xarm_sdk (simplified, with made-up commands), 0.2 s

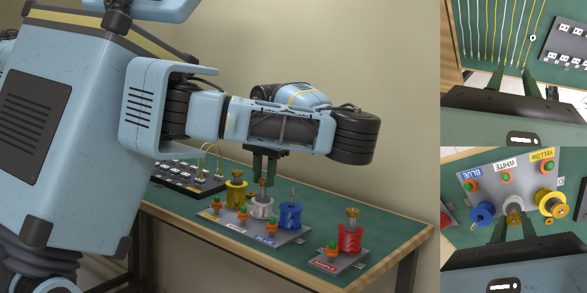R 388 -218 110, 0 0 -100, -3 100 0, 29. L 360 365 161, 0 0 -100, 0 -100 0, 39. Base. Camera -642 -1011 605, 70 64 -30, 68 -73 3
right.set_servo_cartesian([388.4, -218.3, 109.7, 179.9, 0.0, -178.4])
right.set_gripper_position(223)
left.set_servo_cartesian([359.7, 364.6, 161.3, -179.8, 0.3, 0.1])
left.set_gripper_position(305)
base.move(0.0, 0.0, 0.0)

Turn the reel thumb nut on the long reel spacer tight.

right.set_servo_cartesian([389.8, -218.2, 109.8, 179.9, 0.0, -204.9])
right.set_gripper_position(0)
left.set_servo_cartesian([360.0, 364.7, 160.6, -179.8, 0.2, 0.1])
base.move(0.0, -0.1, 0.0)
